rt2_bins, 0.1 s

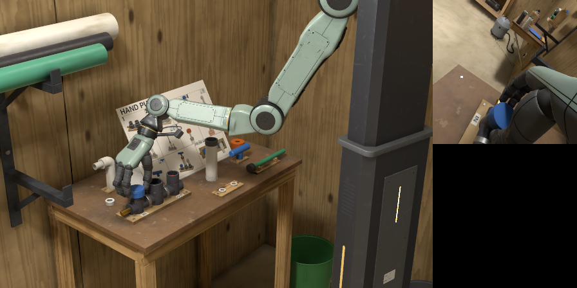R 448 450 870, 0 0 -100, -20 98 0, 54, tips 20 19 149, 31 92 150, 8 93 150, -14 49 80. Base. Camera -1163 1301 1801, 75 -53 -40, -58 -81 0

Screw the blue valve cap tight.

0 128 128 128 128 128 157 135 128 128 128 128 128 128 128 128 128 128 128 128 128 128 128
